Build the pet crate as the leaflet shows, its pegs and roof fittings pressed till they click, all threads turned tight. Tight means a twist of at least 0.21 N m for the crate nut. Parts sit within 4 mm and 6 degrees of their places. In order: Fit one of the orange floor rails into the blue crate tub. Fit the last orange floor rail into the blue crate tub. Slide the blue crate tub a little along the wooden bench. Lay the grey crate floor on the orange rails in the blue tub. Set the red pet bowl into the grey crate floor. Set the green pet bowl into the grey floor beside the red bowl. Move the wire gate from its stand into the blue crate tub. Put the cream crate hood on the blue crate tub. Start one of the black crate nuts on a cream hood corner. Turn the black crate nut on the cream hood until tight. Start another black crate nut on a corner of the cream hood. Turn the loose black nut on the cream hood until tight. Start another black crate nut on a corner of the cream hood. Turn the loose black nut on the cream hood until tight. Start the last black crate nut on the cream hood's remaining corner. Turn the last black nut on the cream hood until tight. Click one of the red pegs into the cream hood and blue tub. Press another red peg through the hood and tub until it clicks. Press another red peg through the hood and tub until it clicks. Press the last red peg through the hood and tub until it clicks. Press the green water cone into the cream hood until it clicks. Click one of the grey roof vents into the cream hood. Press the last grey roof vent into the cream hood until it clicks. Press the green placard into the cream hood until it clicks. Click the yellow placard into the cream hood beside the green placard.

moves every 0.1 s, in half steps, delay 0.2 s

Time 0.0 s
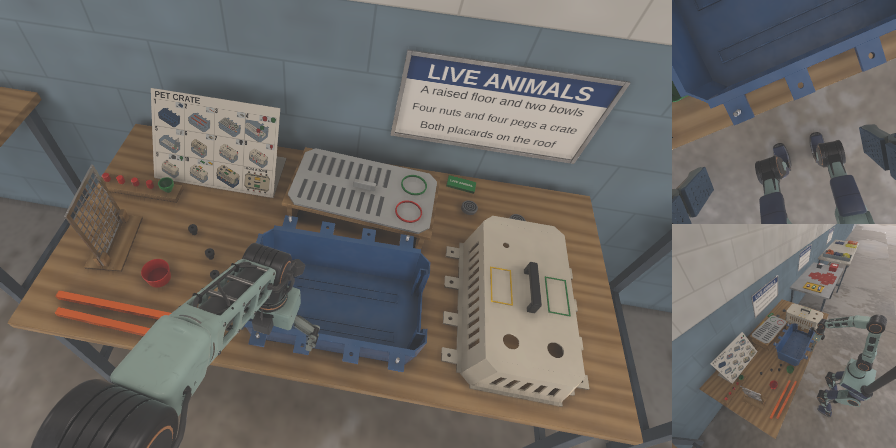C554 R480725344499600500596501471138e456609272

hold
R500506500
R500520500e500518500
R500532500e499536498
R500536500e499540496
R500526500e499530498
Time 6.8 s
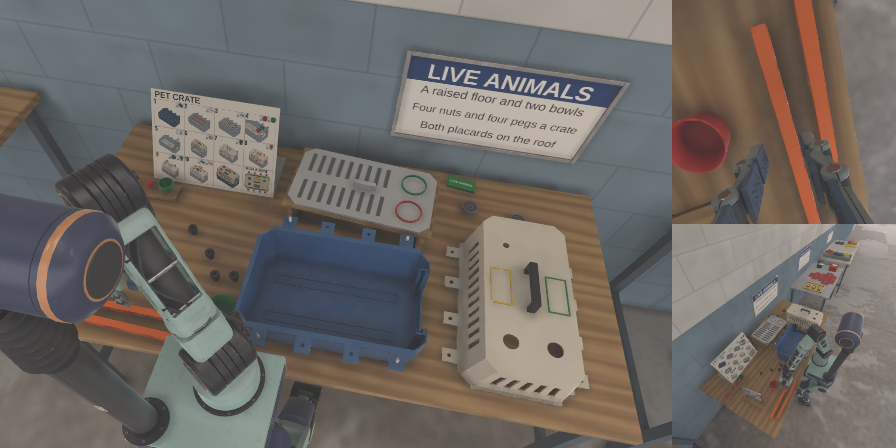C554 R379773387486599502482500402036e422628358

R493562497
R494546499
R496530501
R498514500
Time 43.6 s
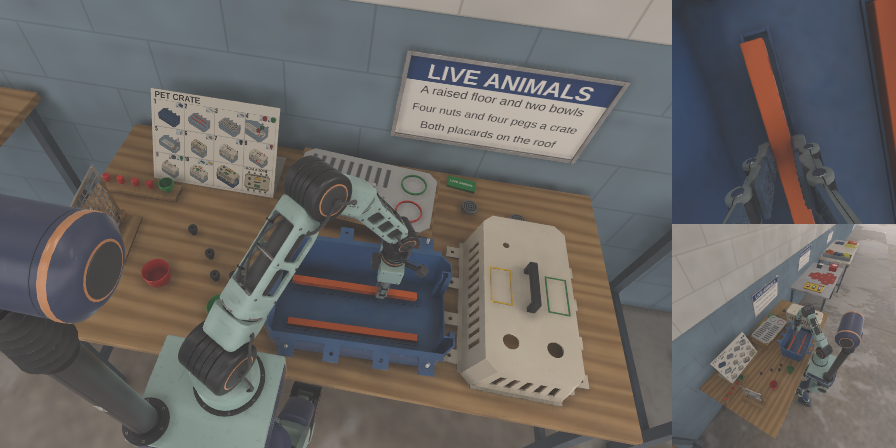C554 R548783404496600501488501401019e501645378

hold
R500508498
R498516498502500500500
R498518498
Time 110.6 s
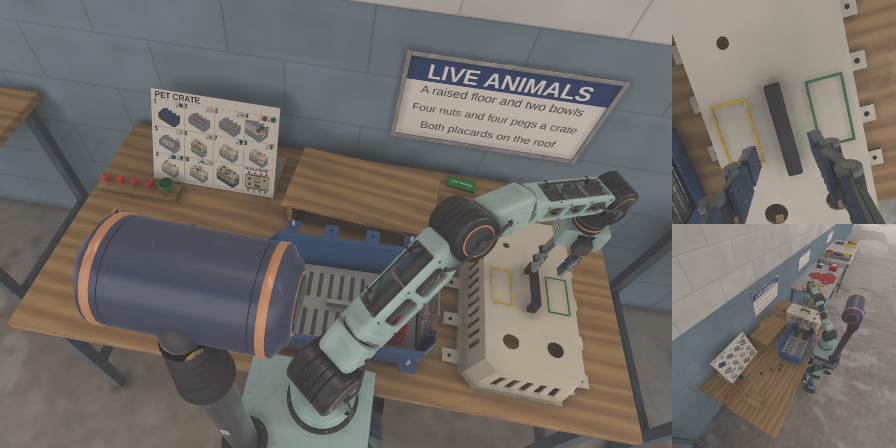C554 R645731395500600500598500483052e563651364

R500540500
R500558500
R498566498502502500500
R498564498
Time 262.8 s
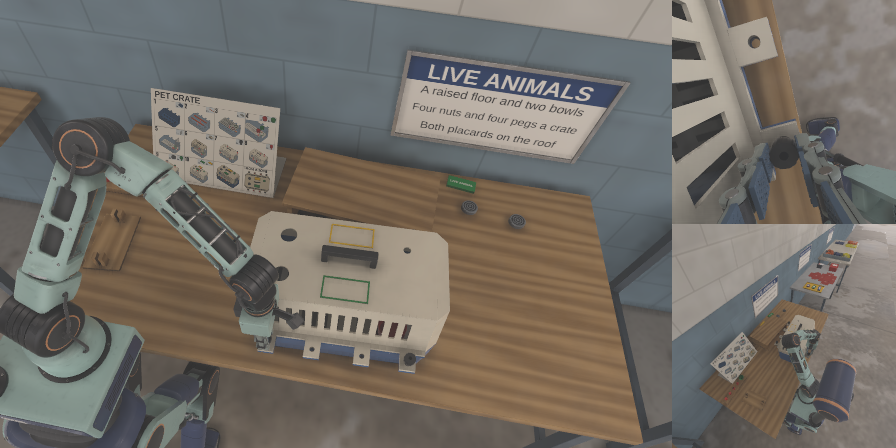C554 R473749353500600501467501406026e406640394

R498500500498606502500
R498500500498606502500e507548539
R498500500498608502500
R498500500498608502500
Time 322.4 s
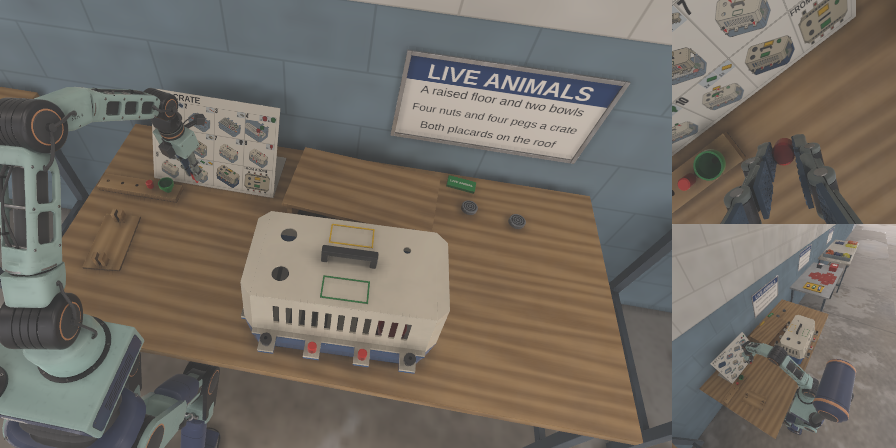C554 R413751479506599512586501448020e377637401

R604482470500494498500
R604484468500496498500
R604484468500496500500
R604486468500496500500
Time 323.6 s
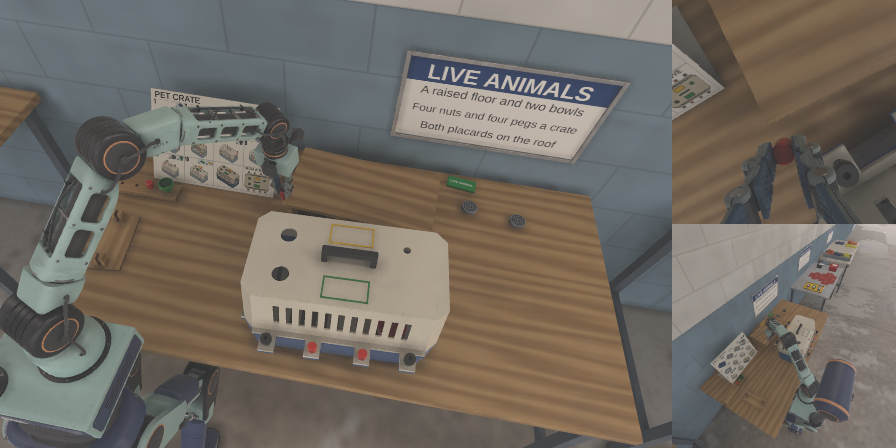C554 R481742456504599513591502458020e413644394

R593500444
R588504447
R576506451
R556504461
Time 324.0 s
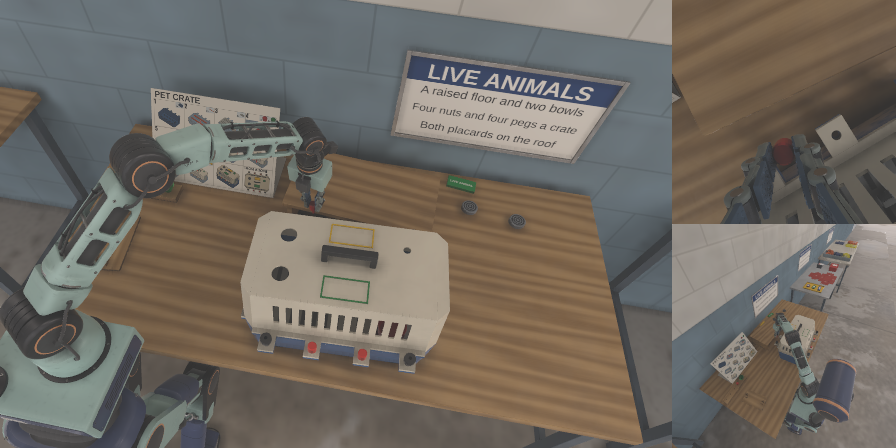C554 R502742444504599514591502459020e426651390

R538502472
R518502486
hold
R500500502498500500500
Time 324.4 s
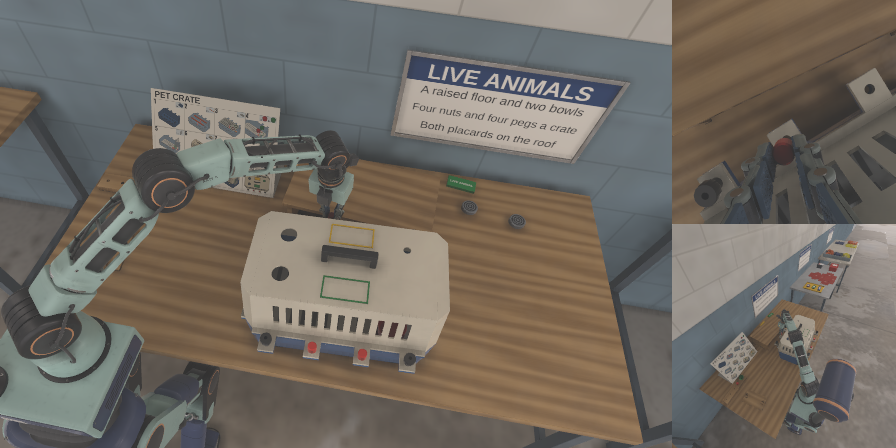C554 R511742437505599514591501459020e431654387

hold
hold
R498514500
R496530501502502500500
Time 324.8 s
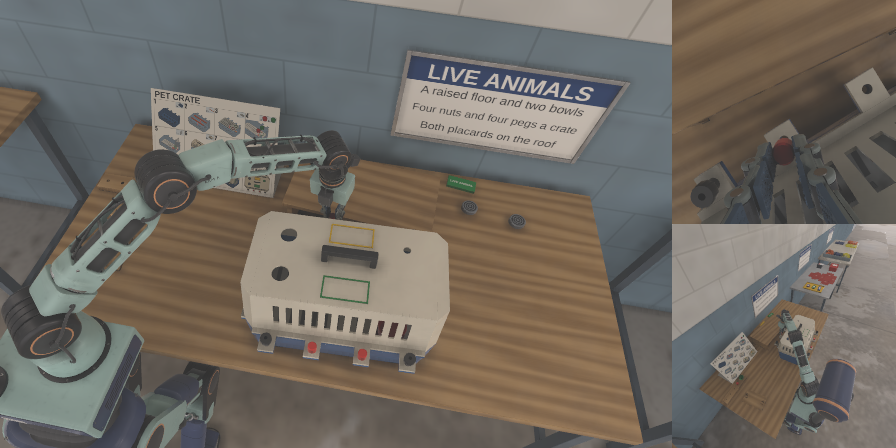C554 R511742437504599513591501459020e432655388

R496534503
R498528500
R500528500
R500530500
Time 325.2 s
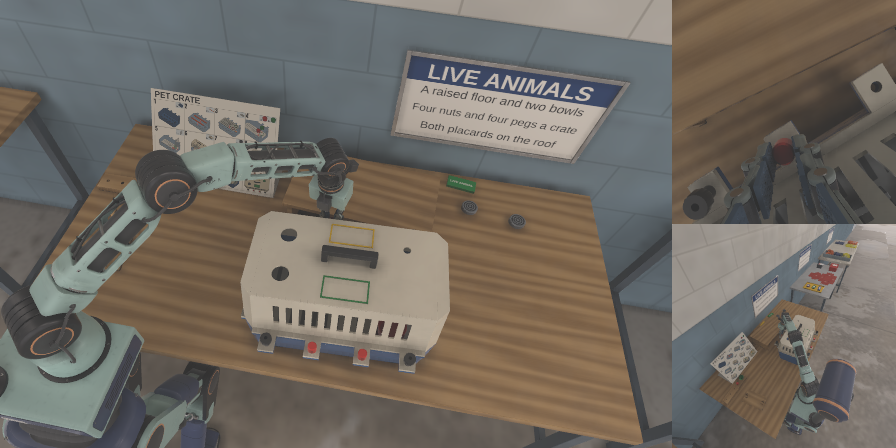C554 R510749438505599514591502458020e432656388

R498534500
R498534498
R498532498498498502500
hold
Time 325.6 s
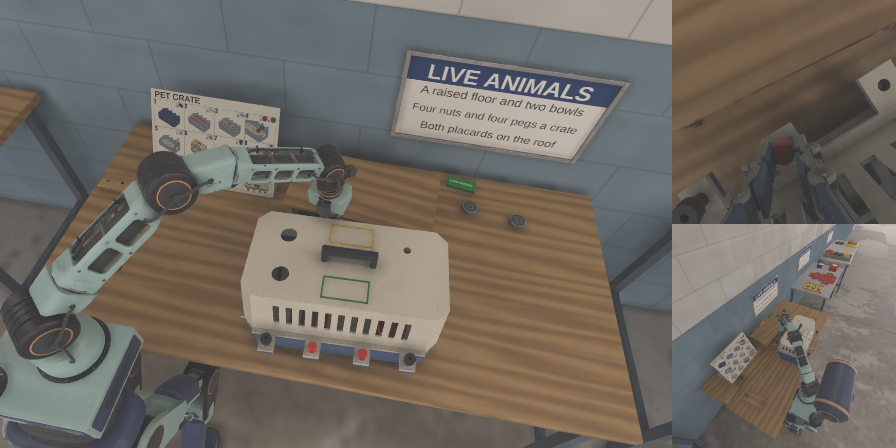C554 R510753437506599514591501458020e432657389

hold
R498510500
R498500502498500500500
R498496502
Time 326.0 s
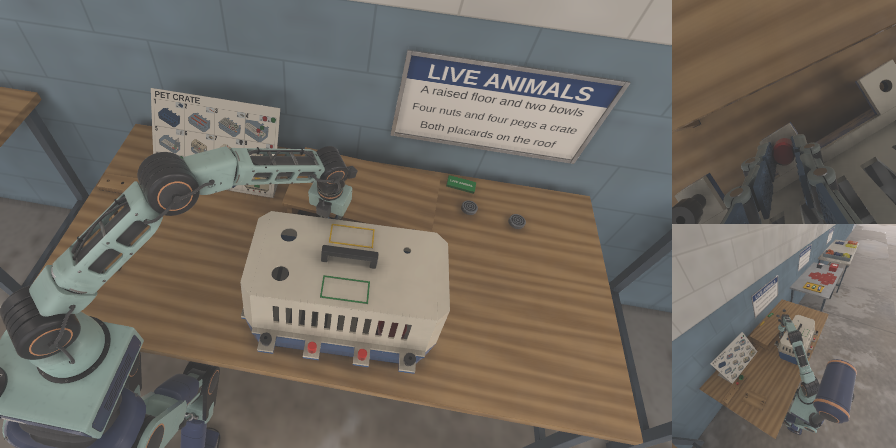C554 R510753437505599514591501459020e433657389

hold
hold
R500496500502500500514
hold
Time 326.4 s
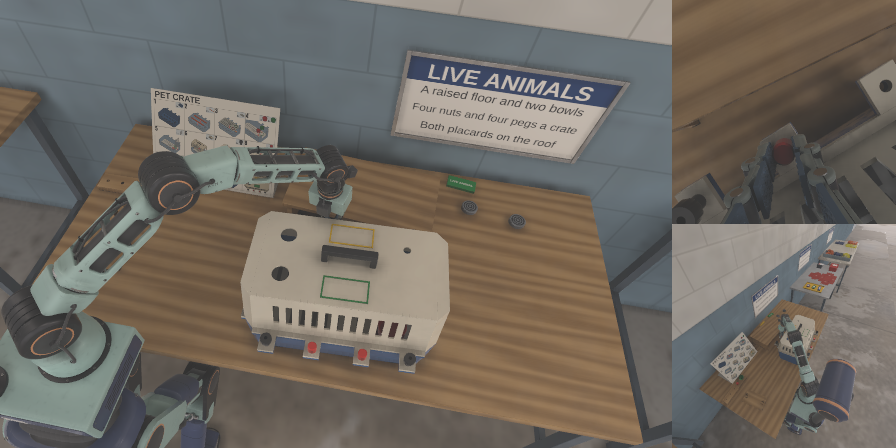C554 R510753437505599513591501459020e432657389

hold
R500502500
hold
hold
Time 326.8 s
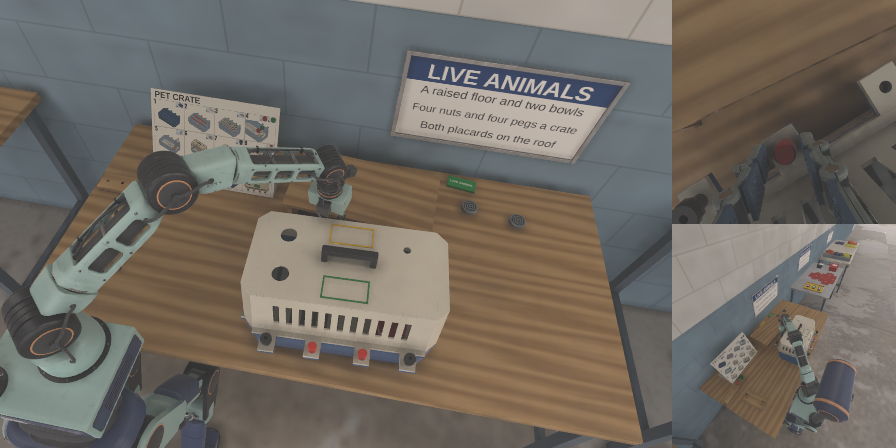C554 R510752438505599514591501459034e432657389

hold
R500476498
R498452500
R485442507498492498500
R464450515496482499500e469472506
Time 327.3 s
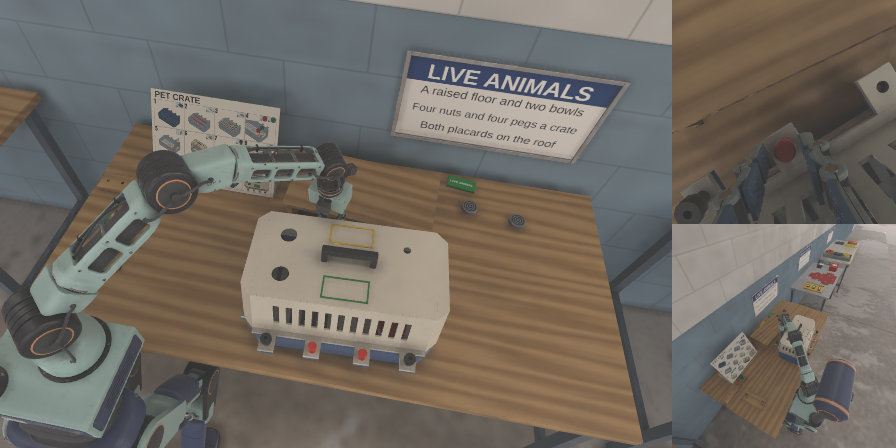C554 R510747438505599514591501459034e431655388

R436462526496472499500e455462509
R413472537495466497500
R402486541495464497500
R396496542496464499500
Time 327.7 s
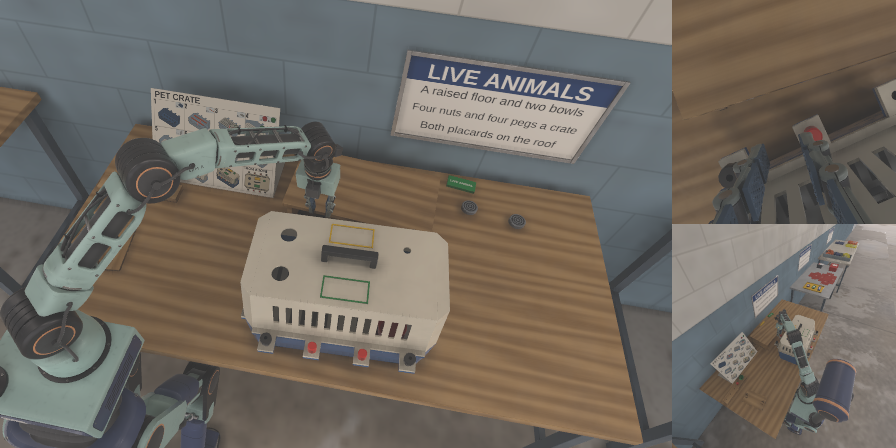C554 R497738443505599512597498477034e422646389

R400504539494464499500
R398506542494464499500
R396510542496464499500
R398510542496464499500
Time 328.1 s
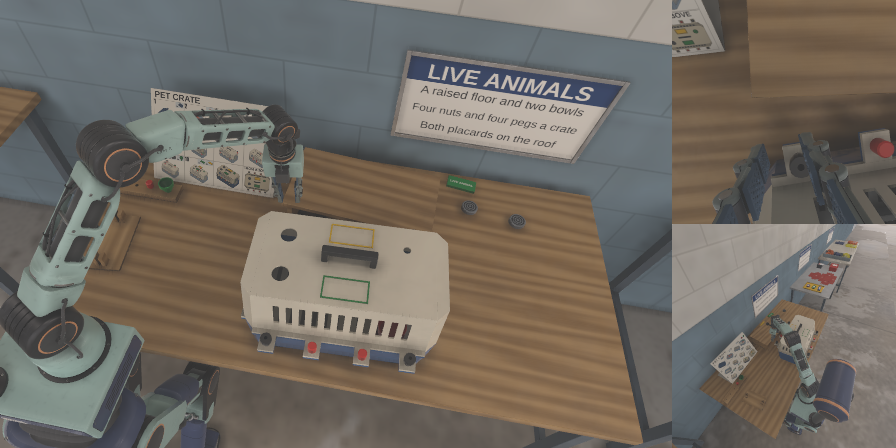C554 R474739452504599510600496505034e410639390

R400512539496464499500
R400514540496464499500
R400514539496464499500
R400516541496464501503
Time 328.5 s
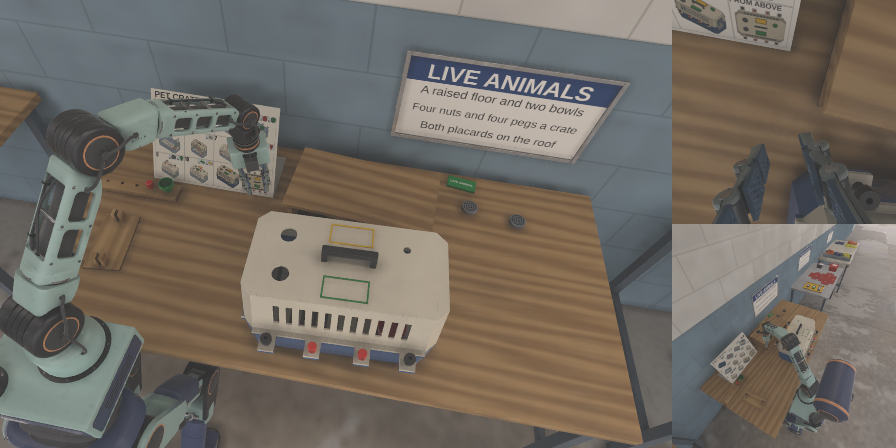C554 R452741461503600508594495533034e401635392

R398518542496464501500
R402518539496464501500
R398520540496464501500
R402520539496464501500
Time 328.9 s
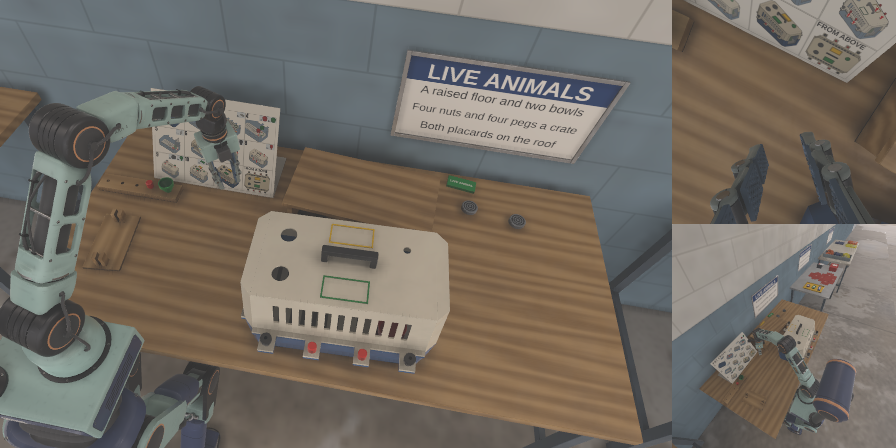C554 R429745470501600505582496558037e394636395

R400520539498464500500
R400522539498464500500
R400524539498464500500
R402524539498466500500e464524533
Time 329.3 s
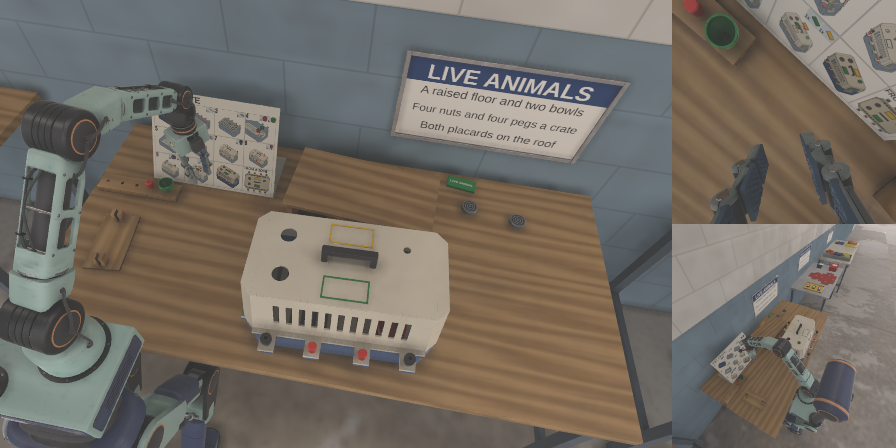C554 R407750479501600503562497578037e388639401

R402522539498472500500
R398524540498476502500
R400524540
R401524537500496500500
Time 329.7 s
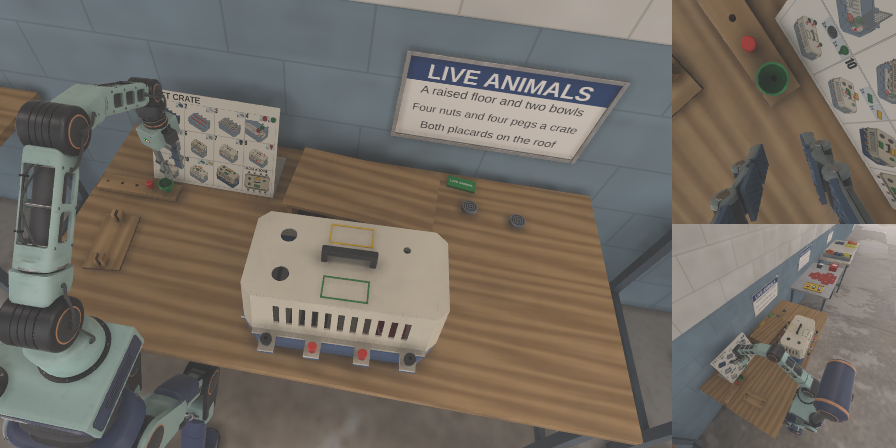C554 R385755487500600501543499590037e380645408

R411522533
R424520531
R449514522
R468508512
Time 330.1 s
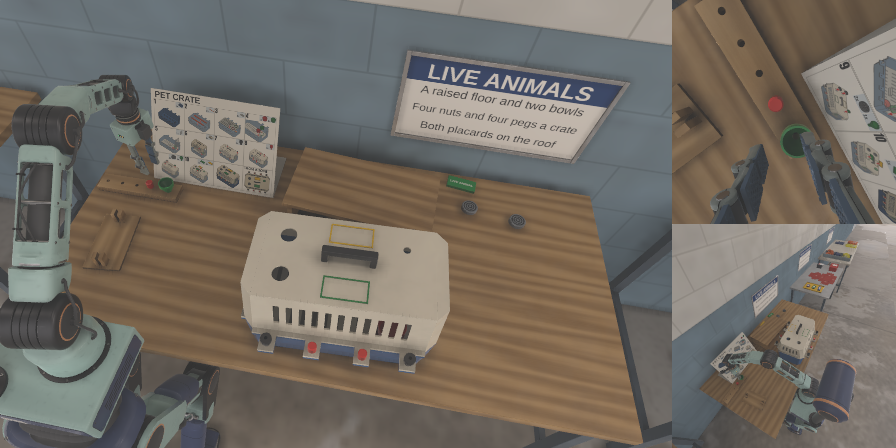C554 R365760495500600500541500591037e371653415

R485502505
hold
hold
hold
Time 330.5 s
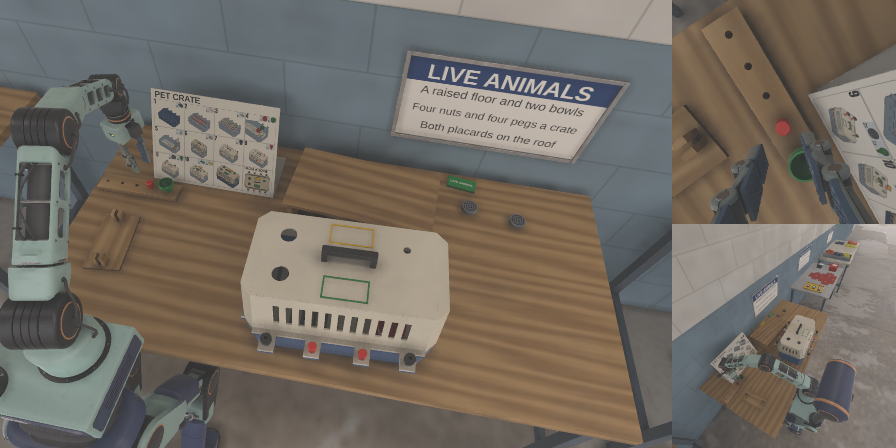C554 R361761496500600501541500591037e369655416

R502520500
R502542500
R500562500500500502500
R500570500500500502500
R500566498
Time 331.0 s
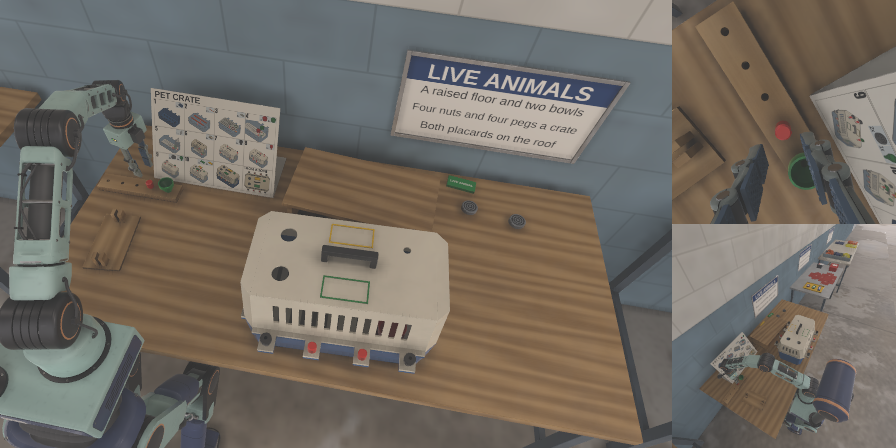C554 R361769496499600501541500591037e369658418

R500554500
R500540500
R500528500
R500514500
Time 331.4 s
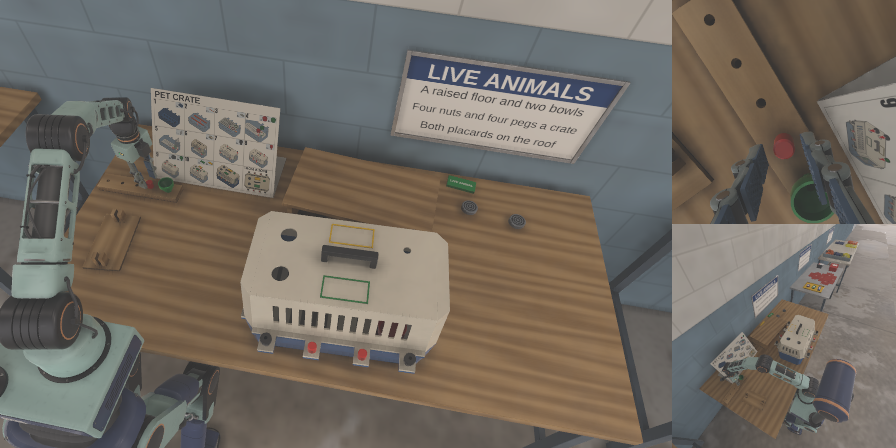C554 R361781496499600500542500591037e369665422

hold
R500500500
hold
R500500500500500500473
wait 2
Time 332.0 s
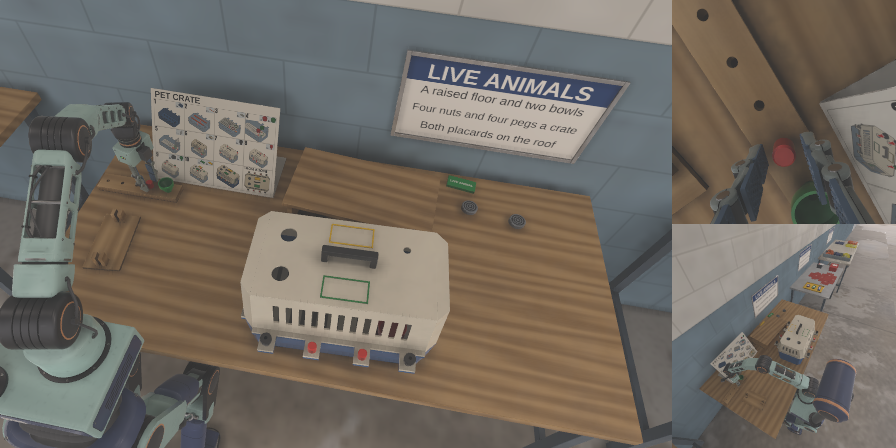C554 R361783496499600501542500591037e369666422

hold
hold
hold
hold
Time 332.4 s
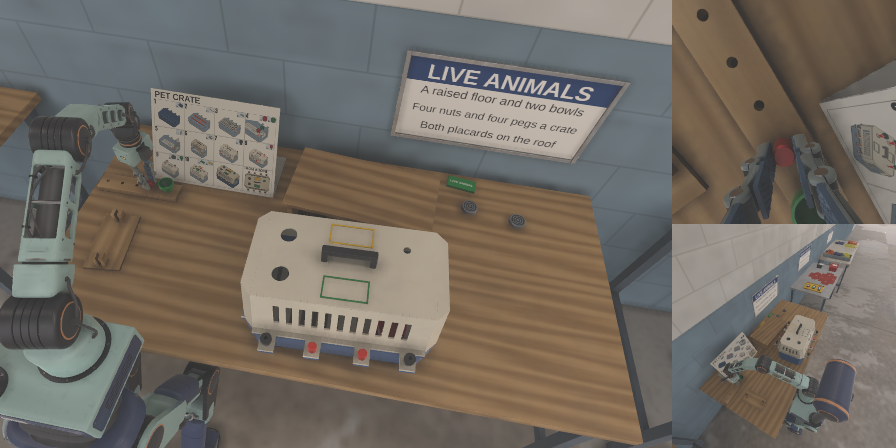C554 R361783496499600501542500591020e369666422

hold
R500476500
R504450499500502500500
R519430492498514500500
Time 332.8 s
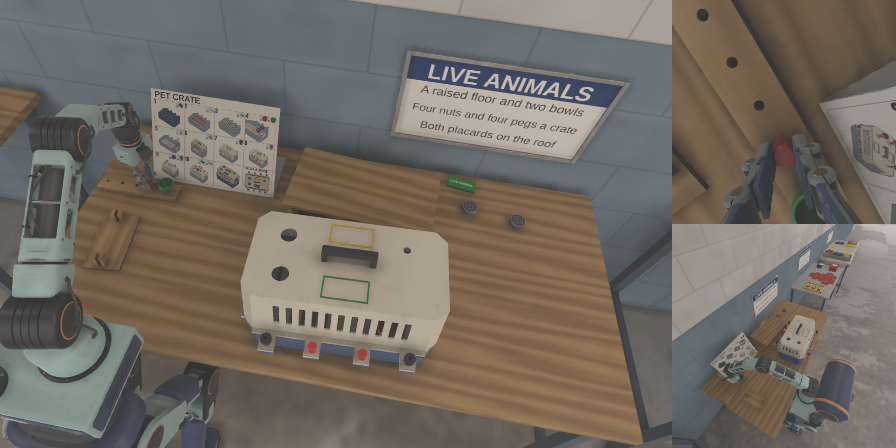C554 R361783496499600500542500591020e369664422

R539424489498528500500
R562428482500534500500
R581440474500536500500
R594450472498538500500
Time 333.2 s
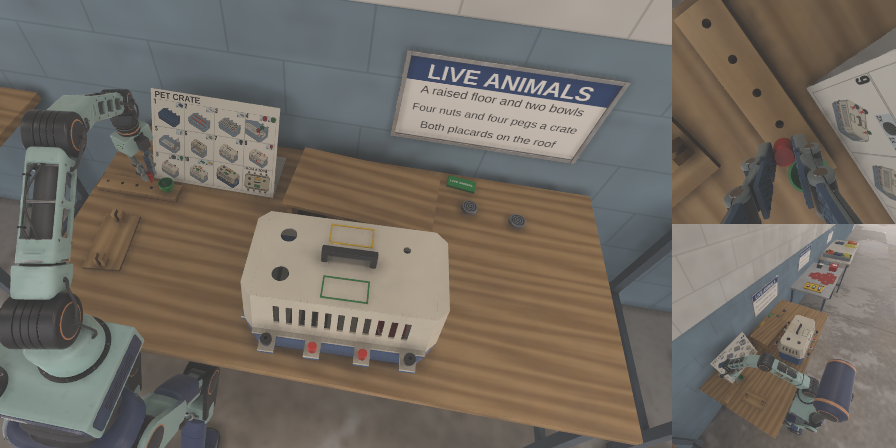C554 R366767495499600501554500584020e372654416

R596460471498538500500
R598466471498538500500e526474477
R600468469498536500500
R600472469498536500500
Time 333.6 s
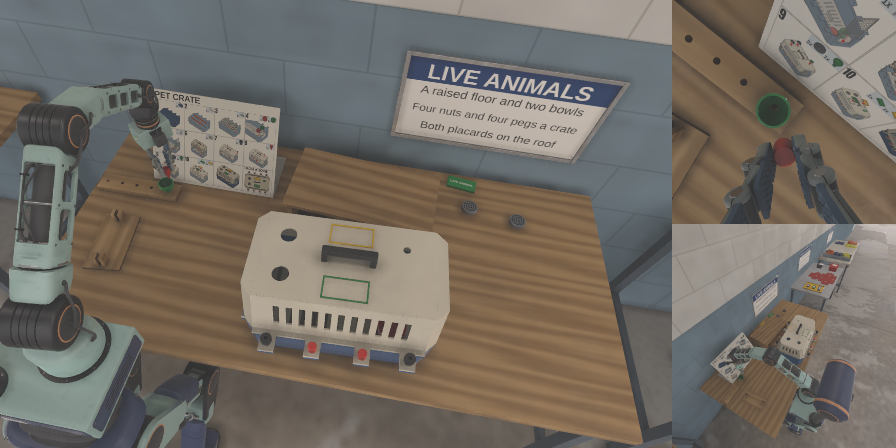C554 R387757488499600501576500565020e379646409

R602476468500538498500
R604476468500538498500
R602476468500538500500
R602478468500538500500
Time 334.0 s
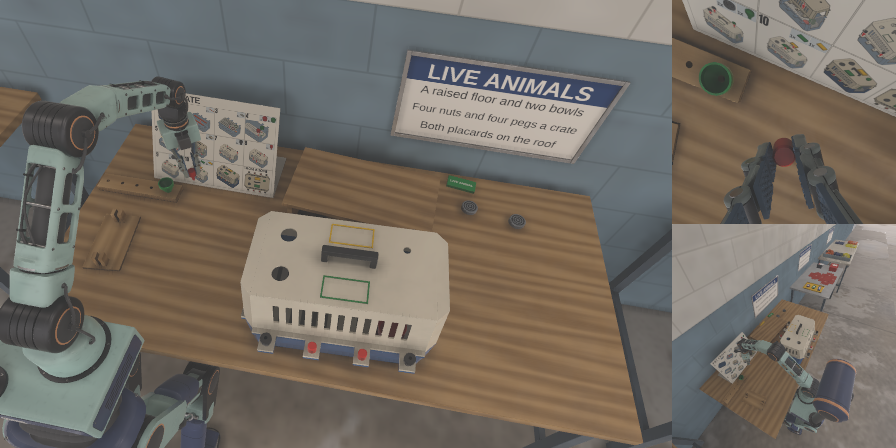C554 R410751482499600501591501541020e387643405

R602480466500536498500
R596482468498534498500
R590484469498532498500
R567490475500526500500
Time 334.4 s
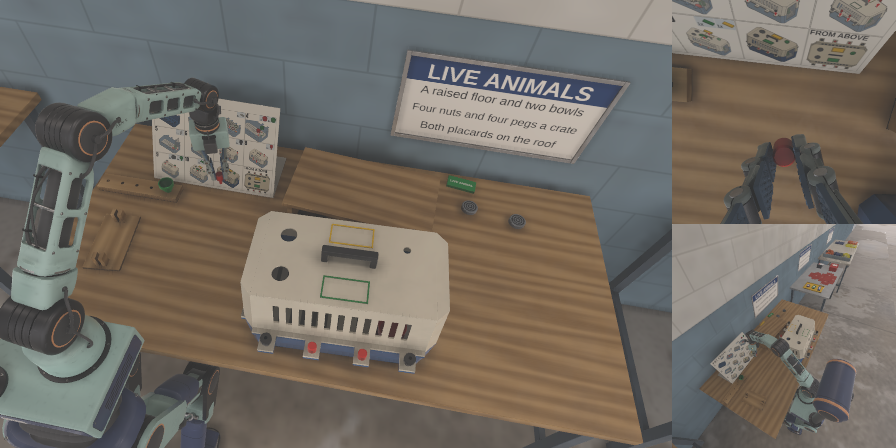C554 R432746474499600501599501513020e395642403

R542494484500516500500
R519498494500508498500
R506500499
hold
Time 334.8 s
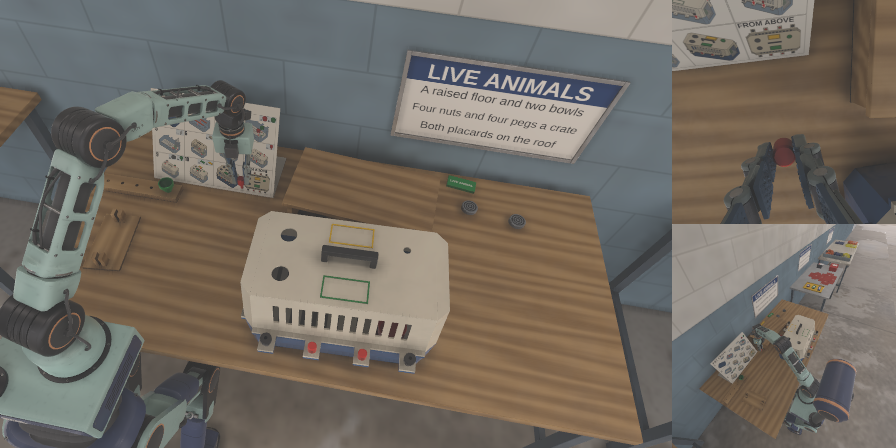C554 R445744470499600500600501497020e399643402

hold
hold
B500497500
B500492500
B500486500
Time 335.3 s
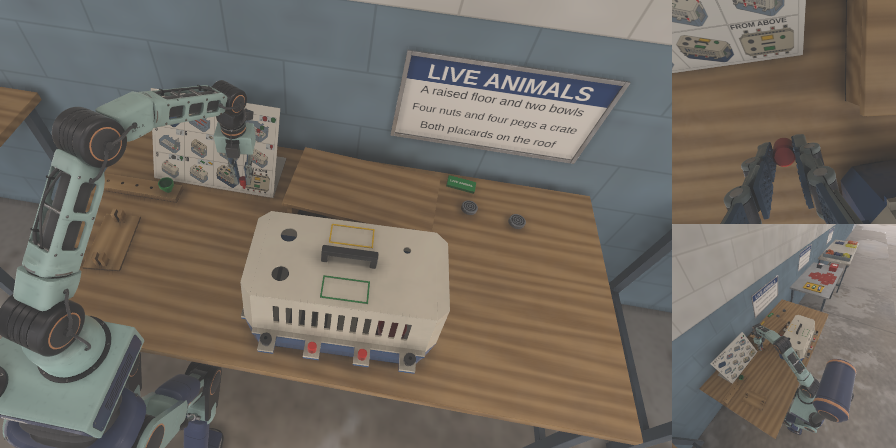C554 R445744470500600500600500496020e399643402

R502500500500500502500 B500481500
B500477501
B500473501
B500470500
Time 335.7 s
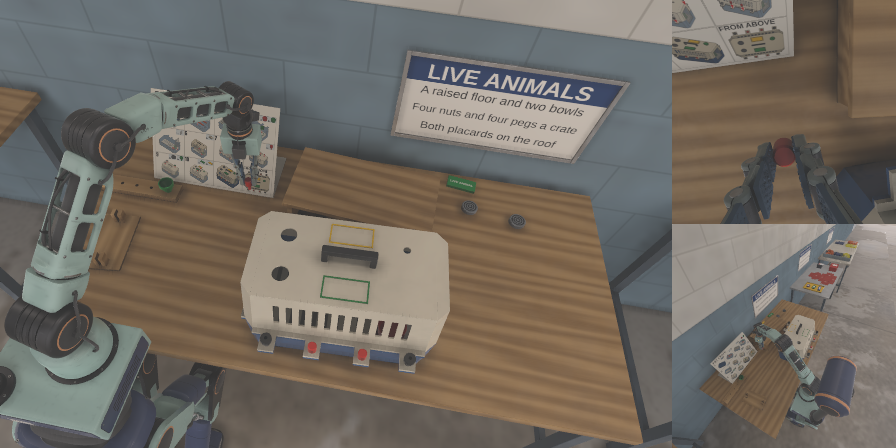C554 R452744469499600500600501496020e407643400

B500467500
B500465501
B500464501
B500465500
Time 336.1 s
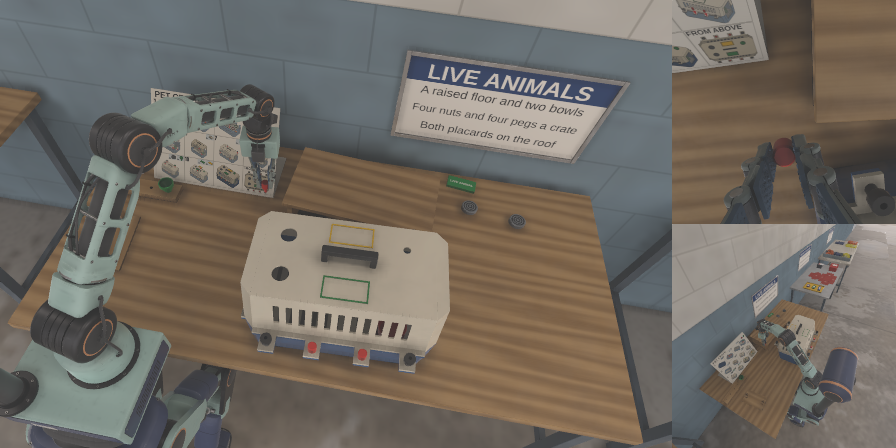C554 R465744466499600500600501496020e421643398

B500466500
B500468501
B500471501
B499474500
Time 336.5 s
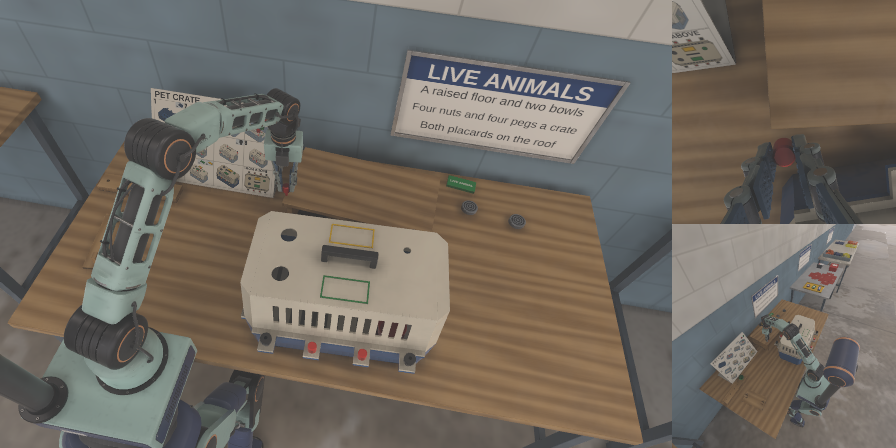C554 R481744464499600500600501497020e436643395

B499478500
R500500498 B500482500
B501488501
B500493500
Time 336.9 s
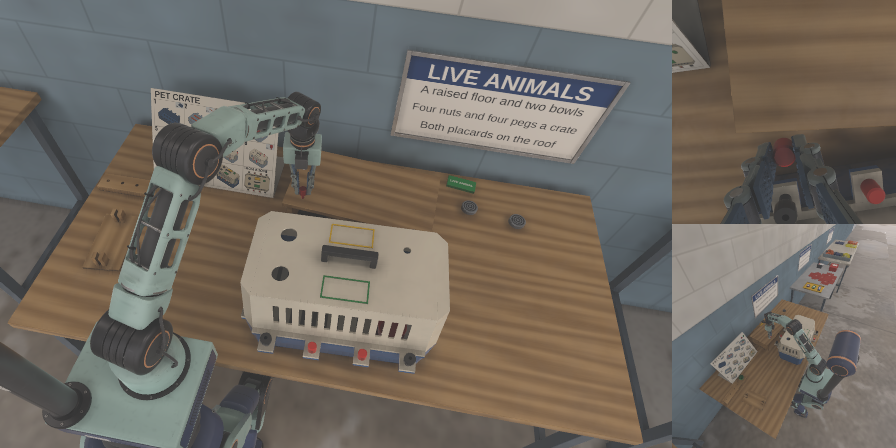C554 R491744462499600500600501497020e446643393

hold
hold
hold
hold
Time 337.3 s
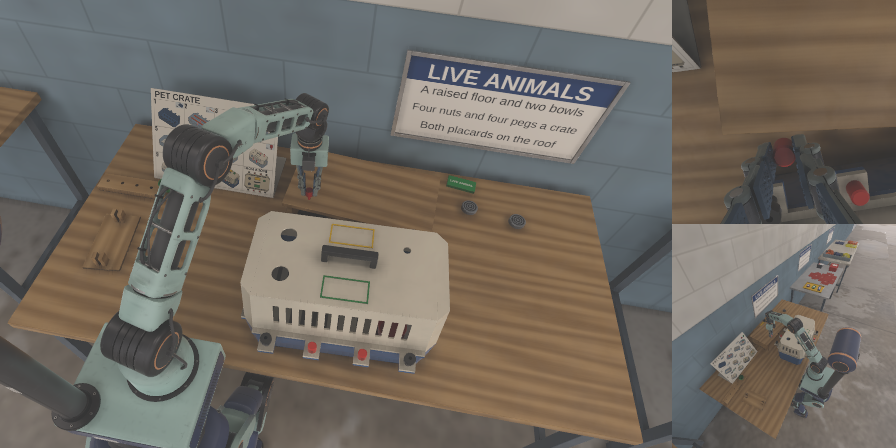C554 R494744461499600500600501497020e448643393

hold
R519498492500508500500
R543494482500516500500
R566490473500524500500
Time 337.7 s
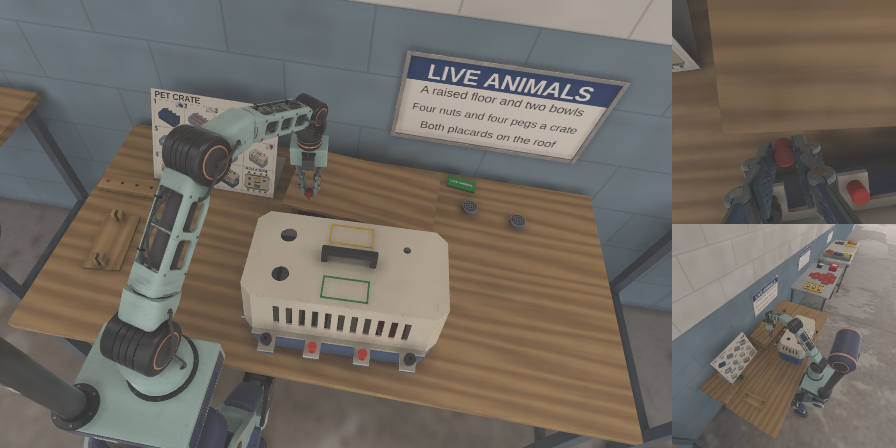C554 R495744461499600500600501494020e448643393

R583488466500530500500
R588490461500534500500
R591490455500536498500
R586494449500536498500
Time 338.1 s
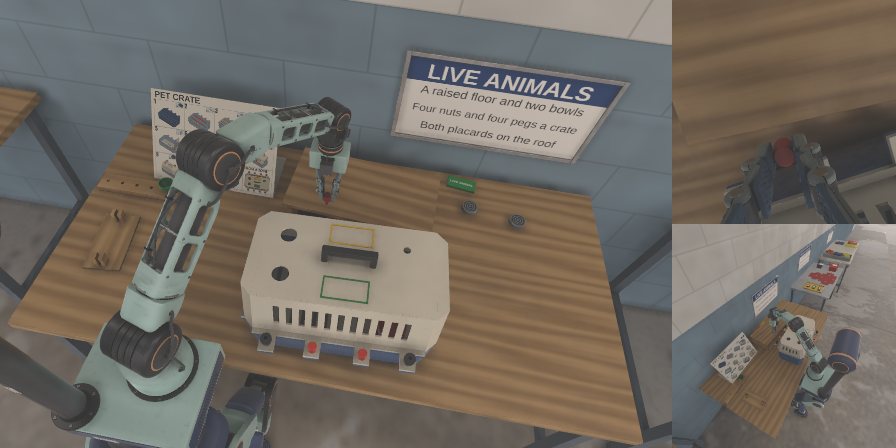C554 R512741454499600500596501473020e456646392

R585498443502536498500
R578500441502532500500
R575500443500532498500
R559500455500526498500
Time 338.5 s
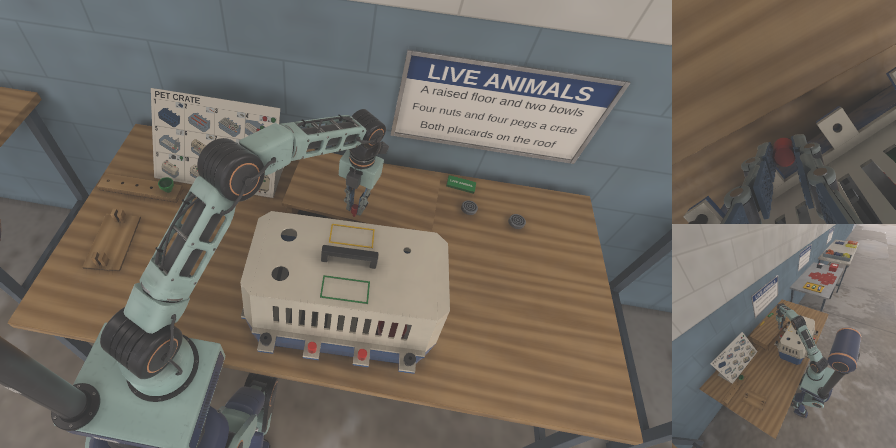C554 R531741442500600501586501448020e464648388

R539500470500518498500
R521500484
hold
R500500500500500500500
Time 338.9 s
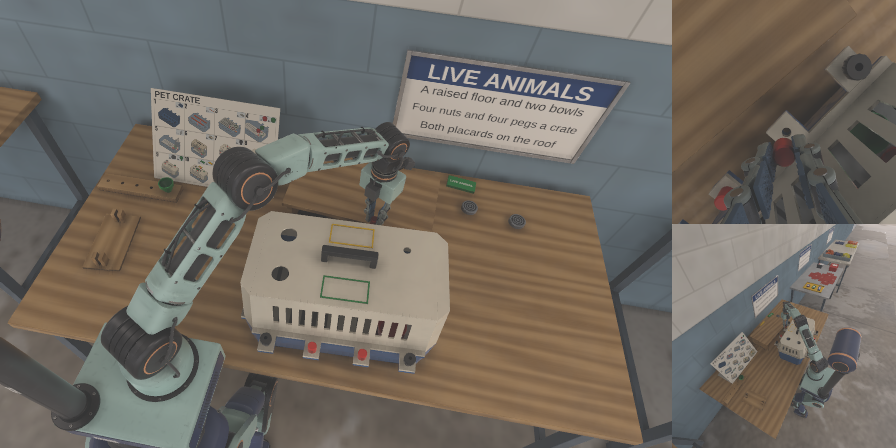C554 R540741434500600501577500437020e469650387

hold
R500502502
R498518502
R498536502
R498538502500500502500
